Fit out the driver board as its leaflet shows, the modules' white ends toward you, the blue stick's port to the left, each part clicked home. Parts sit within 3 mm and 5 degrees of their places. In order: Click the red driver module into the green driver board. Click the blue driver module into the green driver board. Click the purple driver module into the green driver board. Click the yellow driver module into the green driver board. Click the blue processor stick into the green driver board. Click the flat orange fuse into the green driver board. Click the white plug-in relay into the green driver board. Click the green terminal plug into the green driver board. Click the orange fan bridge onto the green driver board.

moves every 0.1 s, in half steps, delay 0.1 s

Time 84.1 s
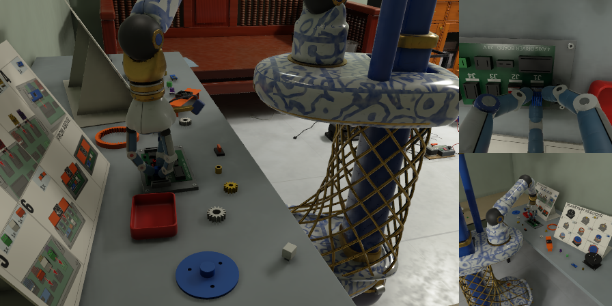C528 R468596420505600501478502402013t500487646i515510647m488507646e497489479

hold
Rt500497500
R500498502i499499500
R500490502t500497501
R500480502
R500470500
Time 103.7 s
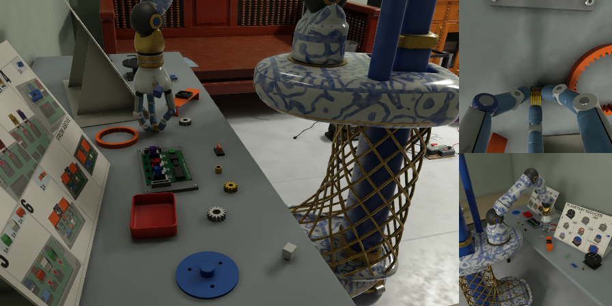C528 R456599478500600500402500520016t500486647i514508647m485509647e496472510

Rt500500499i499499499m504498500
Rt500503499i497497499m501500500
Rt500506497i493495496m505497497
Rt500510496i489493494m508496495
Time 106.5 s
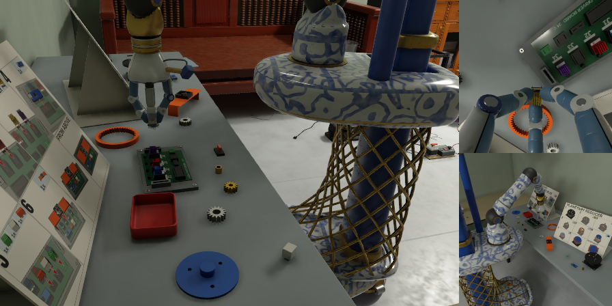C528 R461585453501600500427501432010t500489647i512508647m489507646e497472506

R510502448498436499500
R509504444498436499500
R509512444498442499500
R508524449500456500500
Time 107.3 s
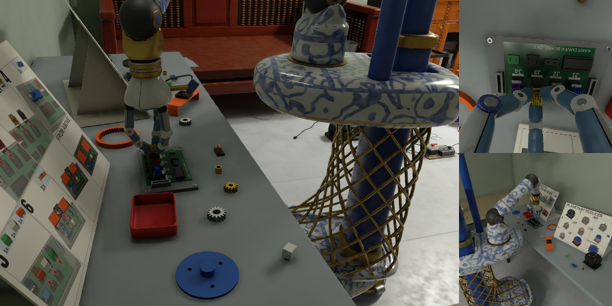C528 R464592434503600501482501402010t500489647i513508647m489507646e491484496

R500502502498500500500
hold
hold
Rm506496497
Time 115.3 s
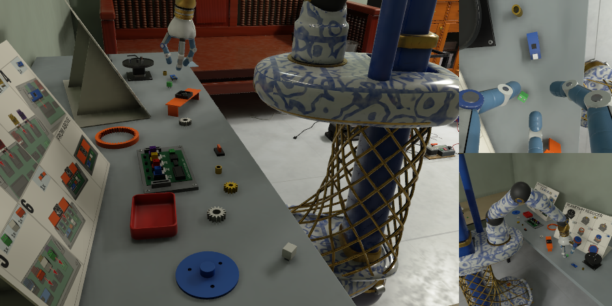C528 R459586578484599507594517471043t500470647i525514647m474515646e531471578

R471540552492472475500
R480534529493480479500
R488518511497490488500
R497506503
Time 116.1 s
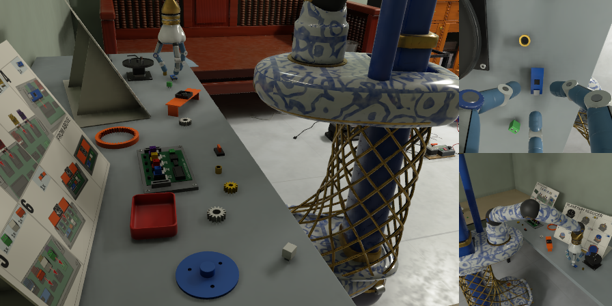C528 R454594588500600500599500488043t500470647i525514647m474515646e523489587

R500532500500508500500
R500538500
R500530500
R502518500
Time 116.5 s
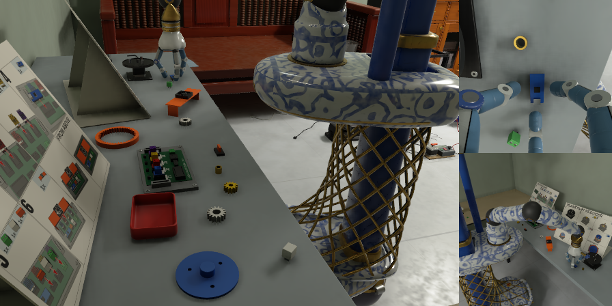C528 R454600588500600500599500485043t500470647i525514647m474515646e521492588

R500506500
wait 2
Rt500504500i496498500m504498500
hold
Rt500504500i496498500
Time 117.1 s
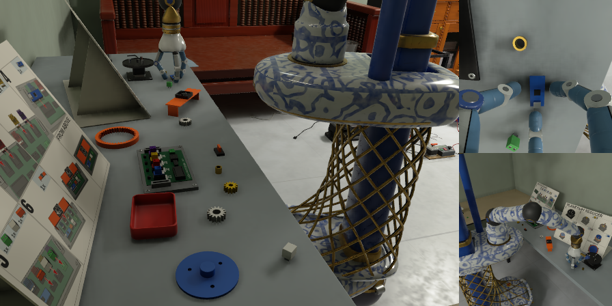C528 R454601588500600500599500485042t500471646i525514647m475515646e521493588

Rt500504500i496498500m504498500
Rt500504500i496498500
Rt500504500i496498500m503498500
Rt500504500i496498500m503498500
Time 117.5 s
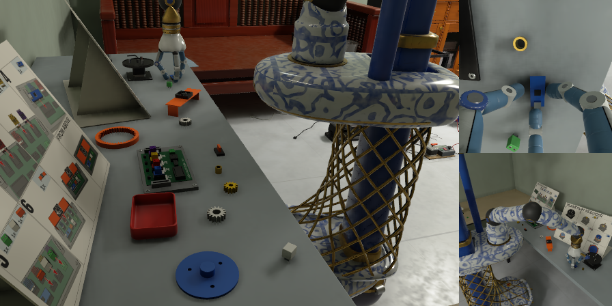C528 R453601588500600500599500485031t500476646i520512646m479512646e521493588

Rt500504500i496498500m503498500
Rt500504500i496498500m503498500
Rt500504500i496498500m503498500
Rt500504500i496497500m503498500
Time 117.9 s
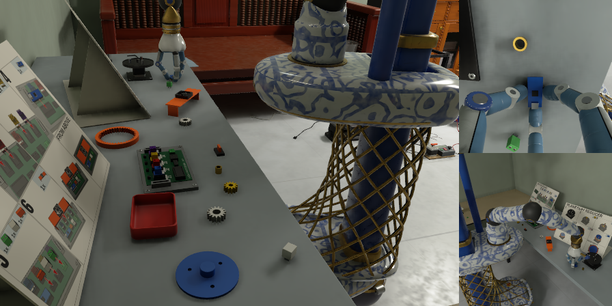C528 R454601588500600500599500485023t500480646i516509646m483510646e521493588

Rt500499500i501500500m504498500
Rt500502499i497498498m503499499
Rt500505498i492495496m506497497
Rt500507497i491495495m506496496
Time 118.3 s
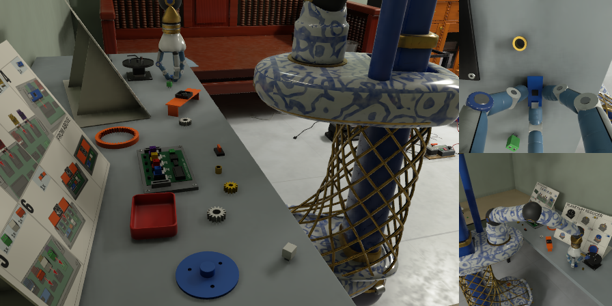C528 R454601588500600500599500485020t500481646i515509646m485509646e521493588

Ri492495496m506496497
R502496500t500506498
R502482500500500500500i495494497m503499499
R500470498i496494498m501500500
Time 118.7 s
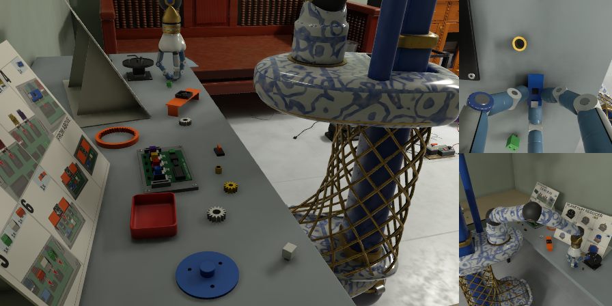C528 R454601588500600500599500485016t500482646i513509645m487507645e521493588

R500466498t500504498i498494498
R500474500i497494498
hold
Rm501500500
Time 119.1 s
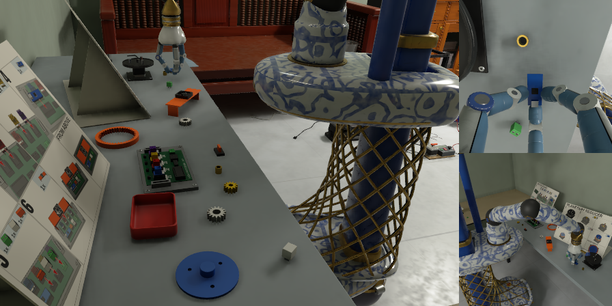C528 R454595588499600500599501485017t500482646i514509646m487508645e523489587

hold
hold
R501482487
R503462470
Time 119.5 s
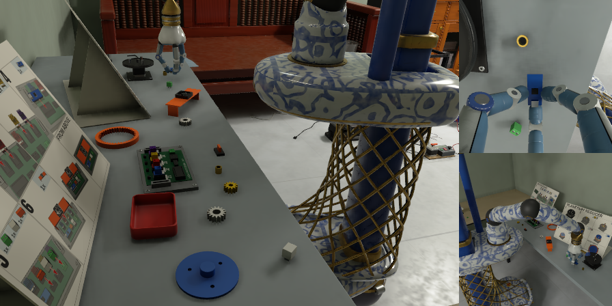C528 R454595588500600500599500485017t500482646i514509646m487508646e523489587

R509448444
R512444421500502500500e510450473
R514450404t500506498i495493497m501498499
R516460395500502498500i495492496m502498498
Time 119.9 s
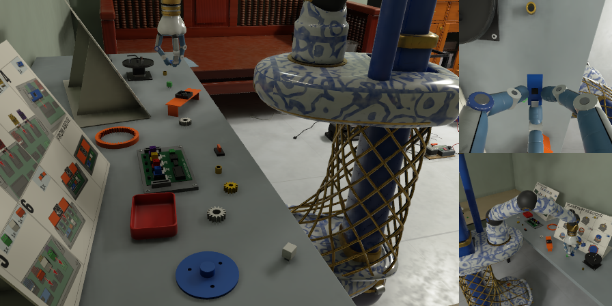C528 R456584575499600501599501484017t500482646i514509646m487508646e525480583

R515466392500502498500t500507497i494492496
R515468392
R517470391
R517470389500502498500t500506498m501499500
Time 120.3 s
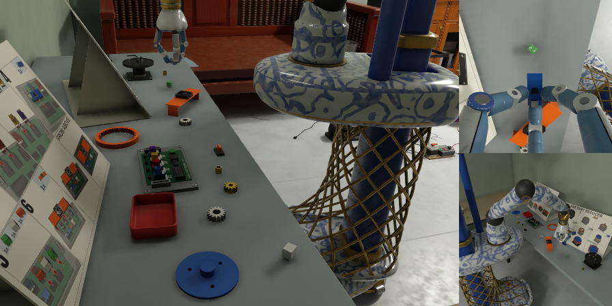C528 R459577552499600501599501483016t500482646i514508646m487507645e524470573

R517474389
R515476390e484478457
R515480390500502500500t500507497e482484457
R517484389e476486452
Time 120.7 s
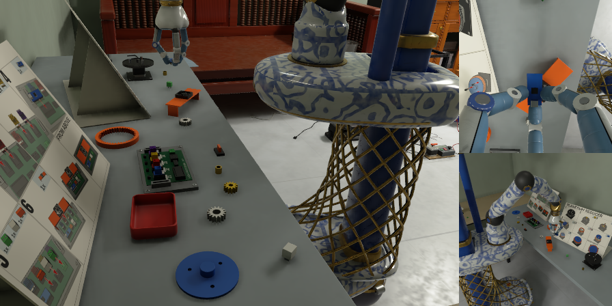C528 R462572529500600502598500482017t500482646i514508646m487507645e521463563

R517490389e473488447
R517494389498502499500e469494446
R516498387e464500445
R516500387500502500500e462504443
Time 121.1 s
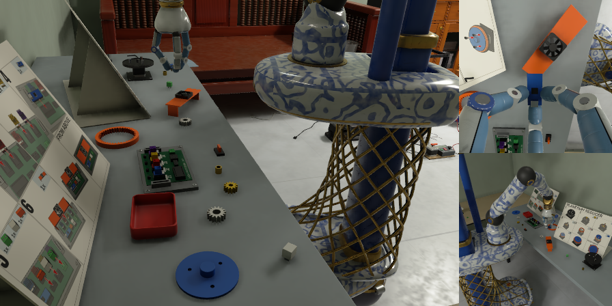C528 R466570505500600502598500481017t500482646i514508646m487507645e515461551

R517506389e459510440
R515510390
R515516390
R515520390500502500500
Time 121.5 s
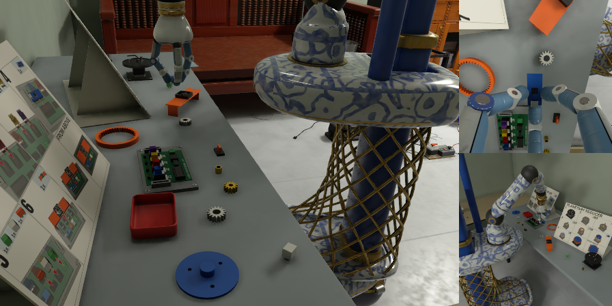C528 R470571481500600502598500480017t500482646i514508646m487507645e507462538

R517524389
R517526391498502500500
R517528391m500499500
R515528392
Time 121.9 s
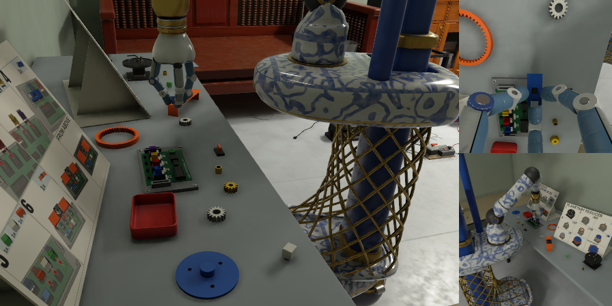C528 R473577458501600502598499478017t500482646i514508646m487507645e498468522

R516528393500502502500
R516528395
R515530400
R513534407498502500500
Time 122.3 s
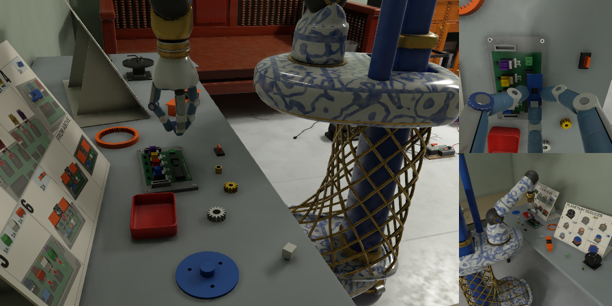C528 R477583436501600503597499477017t500482646i514508646m486507645e494477503

R511538423
R507542445
R503540470e494536473
R500534490e491526490
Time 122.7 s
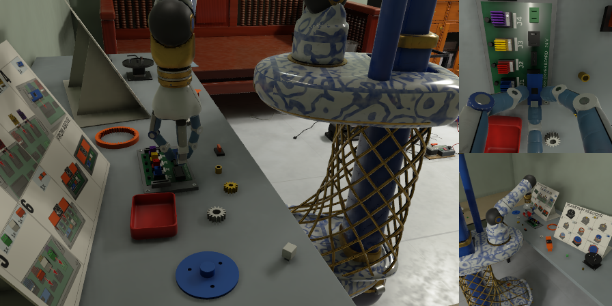C528 R479591421502600503597499477017t500482646i514508646m486507645e492487489

R500518500
R500506502
hold
hold
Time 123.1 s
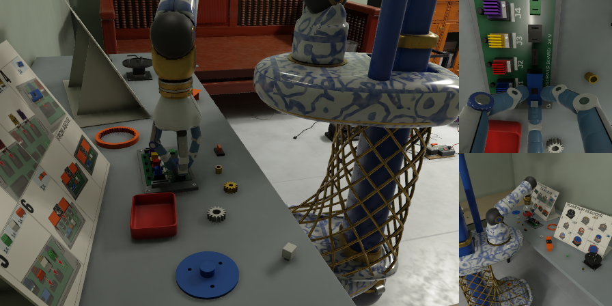C528 R479595420501600502597499477017t500482646i514508646m486507645e491491488

hold
R500502500497500503500
R500506500493502506500
R500506500493502504500m501500500
R502504500
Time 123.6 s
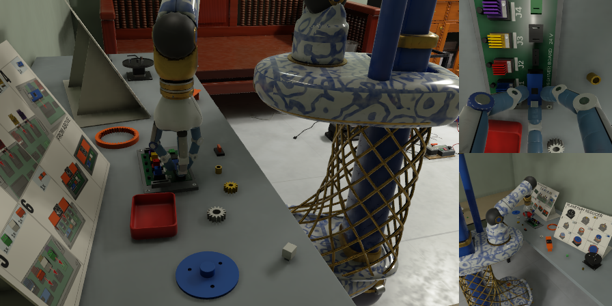C528 R479596420499600500597501476017t500482646i514508646m486507645e492490488

R500504500
R500506500
hold
hold
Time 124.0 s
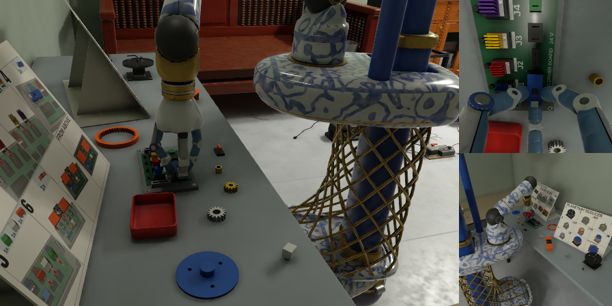C528 R479597420499600498597501476017t500482646i514508646m486507646e491490489

hold
Rt500504499i497496499
Rt500499500i499500500m501500500
Ri501500500m499501500
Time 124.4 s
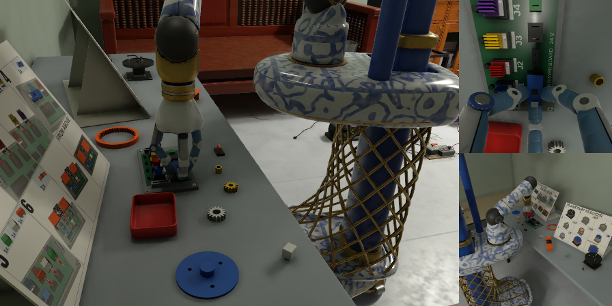C528 R479597420499600498597501476017t500482646i514508646m486507646e491490489

Rt500498500i502500500m498501500
Rt500498500i502500500m497501500
Rt500497500i503501500m497502500
Ri503501500m497502500
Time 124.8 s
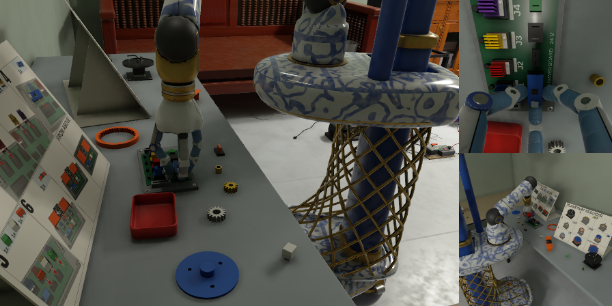C528 R479597420499600498597501476021t500480646i515510646m485508646e491490489

Ri503502500m497502500
Rt500499500i503501500
Ri502501500m498501501
R500494500t500499500
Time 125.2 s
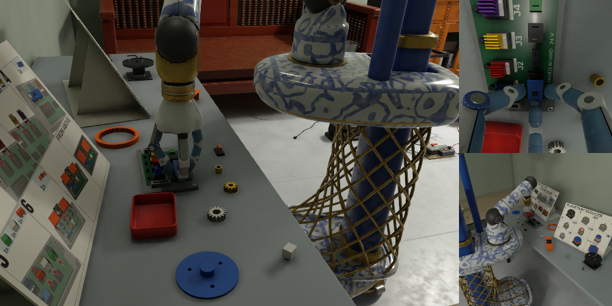C528 R479597420499600498597501476028t500478646i519511646m481511646e491490489

R500486500
R500480500i501500500
R500474500
R502478500
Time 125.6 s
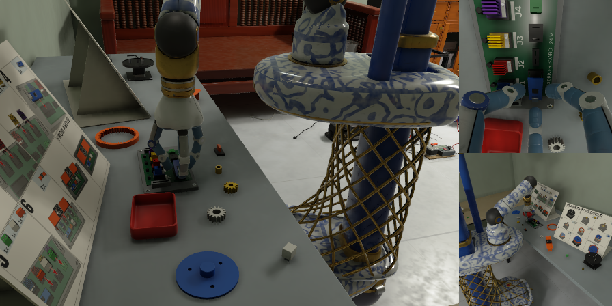C528 R479594420499600498597501476030t500477646i520512646m480511647e492488489

R502488500
hold
hold
hold
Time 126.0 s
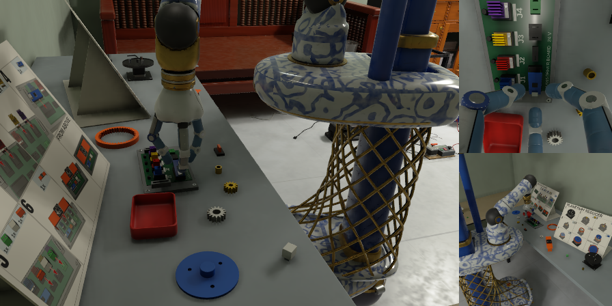C528 R479592420499600498597501476030t500477646i520511646m480511647e492487490

R496500509t500505500i496498500m505497500
R492502516502500500500
R490502519t500505500i496498500m505497500
R494504516501500498500t500505500i496498500m505497500
R496502511t500505500i496498500m505497500
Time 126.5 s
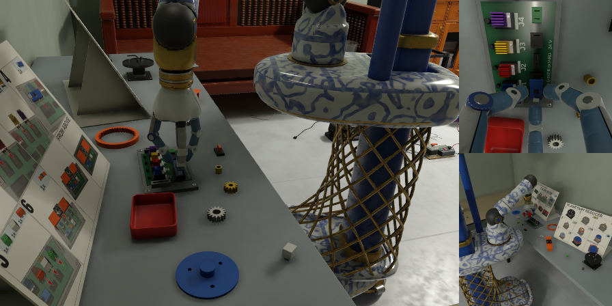C528 R478592423499600499597501476021t500481646i517510647m484509647e492487491

R499500504502500500500t500505500i496498500m505497500
Rt500505500i496497500m505497499
Rt500505500i496497500m506497499
Rt500505500i495497500m505497500
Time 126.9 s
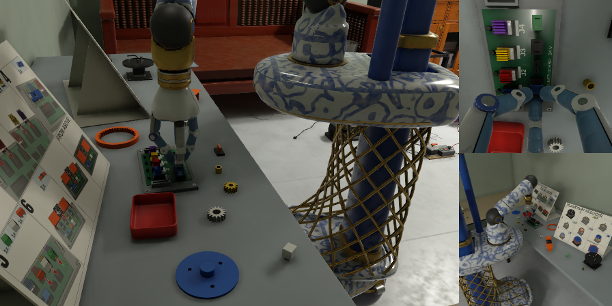C528 R477592424500600500597500476009t500488647i513507647m490505647e491487492

Rt500505500i495498500m504498500
Rt500505500i495498500m504498500
Ri495497500
Rt500504498i495497497m506496497
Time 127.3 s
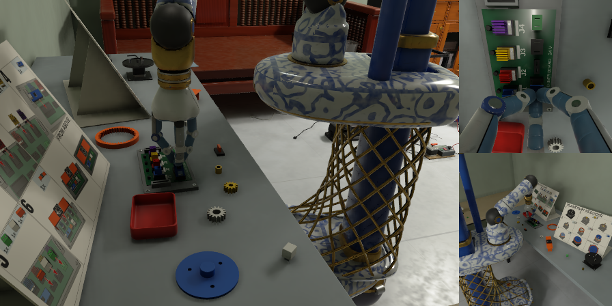C528 R477592424500600500597500476000t500492647i508505647m494504648e491487492

R500500500t500506497i493496496m507495496
R500506500
R500512500
R500516500
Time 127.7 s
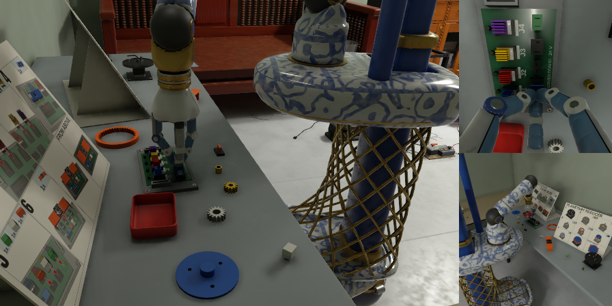C528 R477593424500600500597500476000t500493647i507504647m494504648e491487492

R500516500t500507497i492495496m509494495
R500520502t500511494i487492492m514492491
R500524502t500514493i484491490m516490489
R500526502
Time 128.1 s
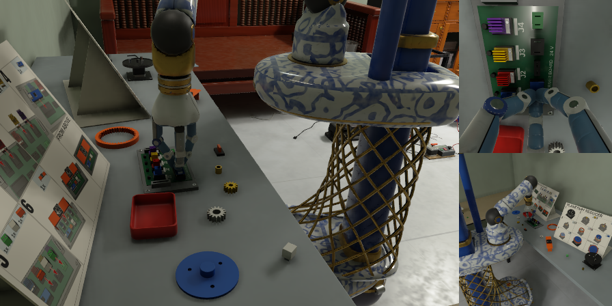C528 R477595424500600500597500476000t500493647i507503647m495503647e491488491

R500526502t500513493
R500528502
R500526502
R500518502
R500508502
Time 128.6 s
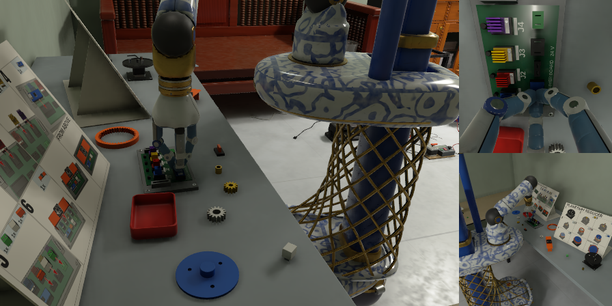C528 R477596424499600499597501476000t500494647i506503647m495504647e491489491

R500500502
R500492502
R500492502
hold
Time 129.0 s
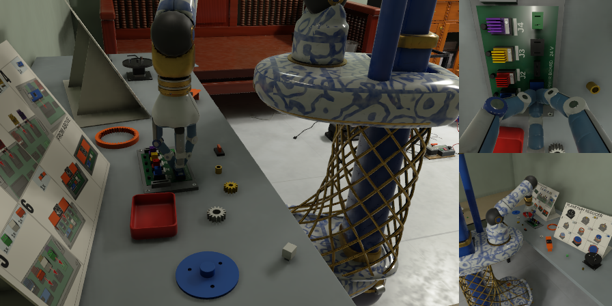C528 R477595424500600500597500476000t500494647i506504647m495504647e491488491

R500498500
hold
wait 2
R500494500t500510494i487493491m513492491
R500488500t500499497i498499496m502499496
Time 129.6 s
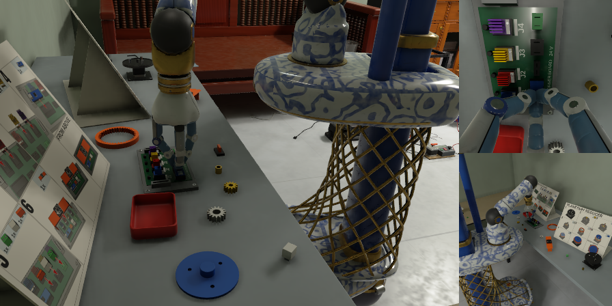C528 R477594424500600500597500476000t500494647i506504647m495504647e491488491

R500486500t500487499i510505499m489506499
R500486500t500483500i514508500m485509500
R500486500m487508501
R500488502
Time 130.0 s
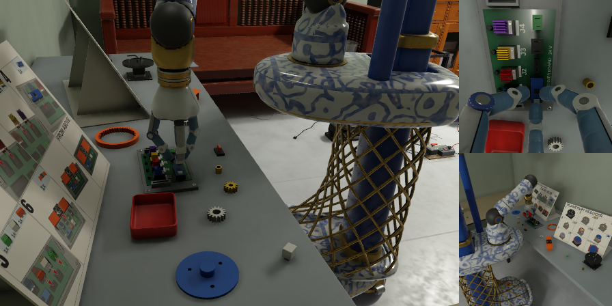C528 R477591424500600500597500476021t500480646i516509646m485510646e492486492

hold
R500498500t500501500i500501500m499500500
Rt500501500m500499500
hold
Rt500502500i498499500m502499500
